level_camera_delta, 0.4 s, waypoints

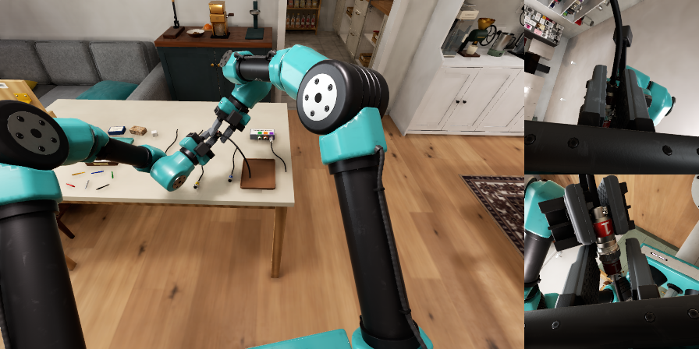R -135 435 602, -60 69 -40, 75 66 3, 29. L -158 455 636, 62 -26 74, -53 -83 15, 14. Camera 703, 0 71 70, 100 0 0

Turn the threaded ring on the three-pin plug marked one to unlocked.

R500500501464536571500 L500500500500500500487
